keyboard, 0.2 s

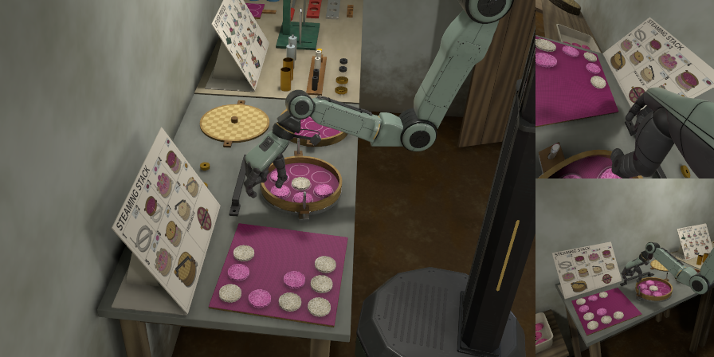R -10 1134 1467, 1 100 0, -85 1 -52, 40, tips 20 15 141, 20 97 142, 8 52 89, -13 48 80. Base. Camera 1214, 0 60 80, 100 0 0

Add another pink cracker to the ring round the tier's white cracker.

> a12 r2 s43 e9
